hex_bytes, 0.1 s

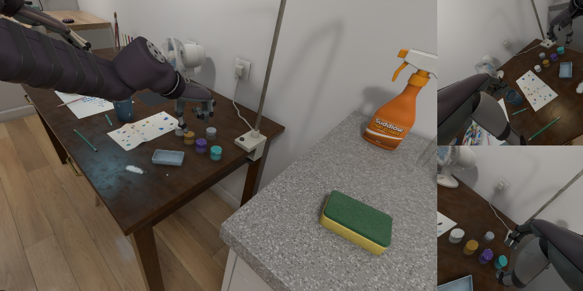R -42 348 546, 13 98 12, 69 -18 70, 52, tips 15 8 140, 24 75 141, 6 75 140, -9 32 70, -22 32 63. L -409 240 614, 0 100 0, -71 0 -70, 114, tips 15 24 137, 21 -109 141, 4 -109 141, -13 -110 136, -28 -111 118. Camera 485, 5 61 79, 100 -7 0

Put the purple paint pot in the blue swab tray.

8358578D68008008008AD800800800800800800800800800800800800800800800801800800800800800000800800800800800800800800800800800800800800800
